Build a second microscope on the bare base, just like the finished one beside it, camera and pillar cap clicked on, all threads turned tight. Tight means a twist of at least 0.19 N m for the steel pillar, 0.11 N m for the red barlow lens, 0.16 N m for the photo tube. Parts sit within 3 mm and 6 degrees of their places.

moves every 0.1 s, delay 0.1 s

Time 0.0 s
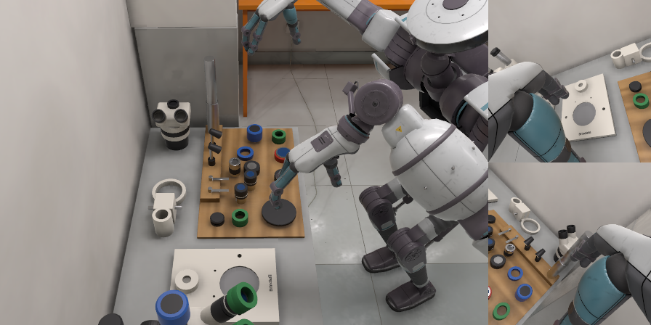C544 R525685559501600500405501467119t521486652i530630654m506630655e551678672 L539695429500600499594500534119t522514652i530370654m506370654e643694374

hold
R500498500 L500498500
R501494500e494502496 L500494500e495503501
R501489500e491502494 L500488500e492503502
R500484500e492497493 L500484501e492498503
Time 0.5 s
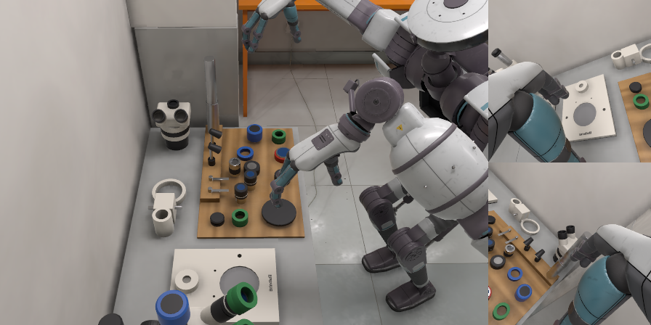C544 R525682559500600500406500467119t521486652i530630654m506630655e549679670 L539692429500600500594500534119t522514652i530370654m506370654e641694374

R500480501500500500500e493493493 L501480500e493493503
R501475500e493489492 L501474500e492489504
R501471500e493485491 L500470501e491486505
R500472500e494483491 L500472501499500500500e492484504
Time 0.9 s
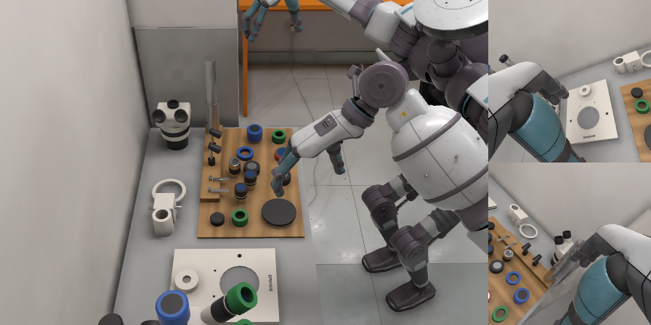C544 R526672559500600500406500467119t521486652i530630654m506630655e546674667 L539682429500600500594500534119t522514652i530370654m506370654e638690376

R500475500e496483494 L500475500e495484504
R500478499e498483496 L500477500e497484503
R500476500e498482495 L500477500500500500500e497484503
R500477500e499482497 L500477500e498483503
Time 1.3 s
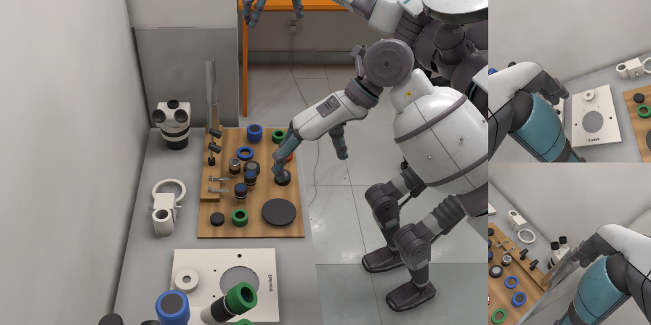C544 R526661559500600500406500467119t521486652i530630654m506630655e545667665 L539671429499600499594501534119t522514652i530370654m506370654e636683377

R500476500500500501500e499482496 L500476500e497482503
R500479500e499484497 L500479500e497484503
R500479500e499484497 L500479500e497485503
R500479500e500482498 L500479500e499483503
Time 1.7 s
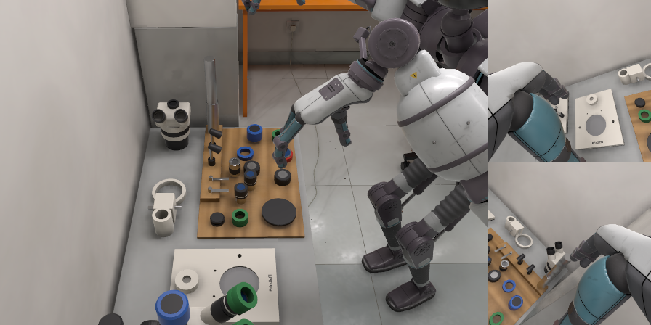C544 R526652559499600500406499467119t521486652i530630654m506630655e544660664 L539662429499600499594501534119t522514652i530370654m506370654e635676378

R500476500e500480497 L500476500e499481503
R501476500e501479498 L500476500e499480503
R501477500e501480498 L500477501e499481503
R500478500e501481498 L500477501e499482503
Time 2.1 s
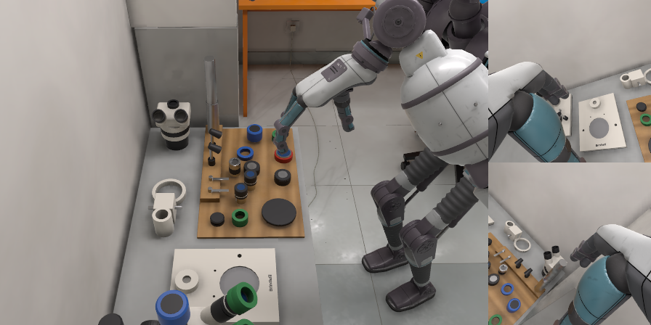C544 R526642559499600500406499467119t521486652i530630654m506630655e545651663 L539652429499600499594501534119t522514652i530370654m506370654e634668380

R500479500e502481498 L500478500500500501500e499483504
R500478500e502481498 L500478500e500482504
R500478500e503481499 L500479500e501482504
R500478500e504480499 L500478500e501481505
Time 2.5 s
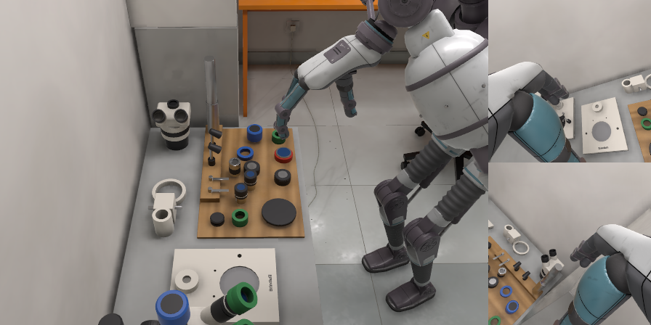C544 R526633559500600500406500467119t521486652i530630654m506630655e545643662 L539643429499600499594502534119t522514652i530370654m506370654e634660381

R500482500e505481501 L500482500e502482505
R499487499e506484501 L499488500500500499500e503486505
R498494499500500499500 L499495499e500494505
R497499499 L498499499500500499500e497501504
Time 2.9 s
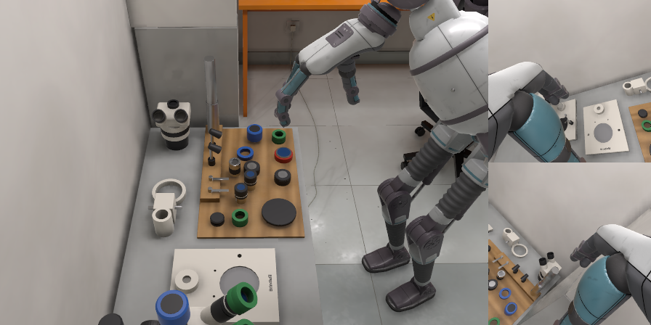C544 R526627559500600500406500467119t521486652i530630654m506630655e548637662 L539637429499600500594501534119t522514652i530370654m506370654e635655383

Re497505497 L498505499e496506502
hold
hold
hold
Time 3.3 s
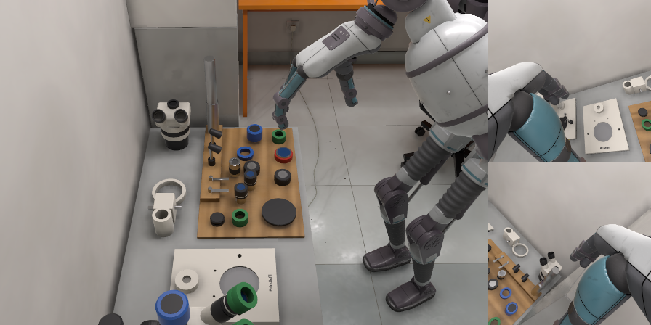C544 R525628559501600500406501467119t521486652i530630654m506630655e547638662 L538639428500600500594500534119t522514652i530370654m506370654e634656384

hold
B501502499
B502505497
B504510494
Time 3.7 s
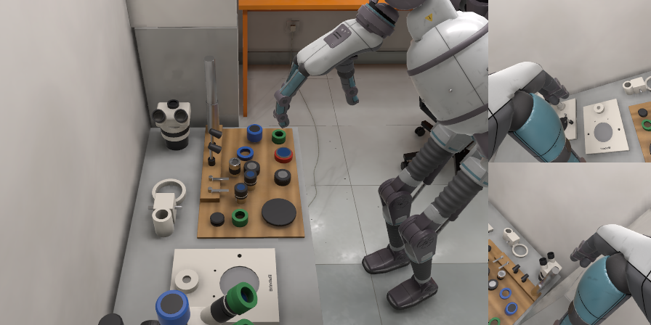C544 R525628559500600500405500468119t521486652i530630654m506630655e547638661 L538638429500600499594500533119t522514652i530370654m506370654e633656383

B506514491
B508519488
B510522485
B512526482
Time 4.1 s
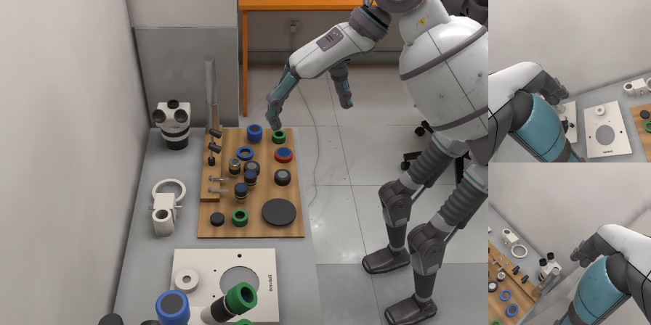C544 R525628556500600500404500471119t521486652i530630654m506630655e550638657 L534638425500600499595500530119t522514652i530370654m506370654e627656377

B513529481
B514532479
B516535477
B517537476
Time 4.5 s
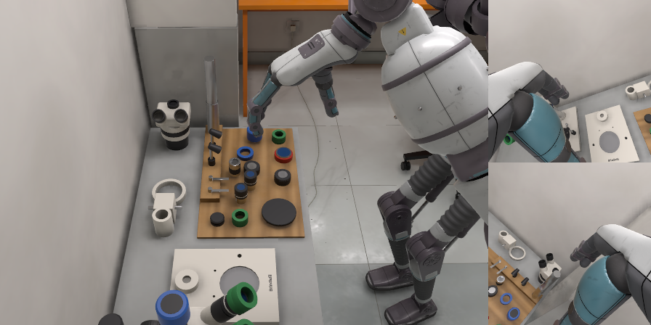C544 R524628551500600500403500476119t521486652i530630654m506630655e556638651 L525638420500600499597500525119t522514652i530370654m506370654e616656366

B517538475
B518539475
B518539474
B518539474
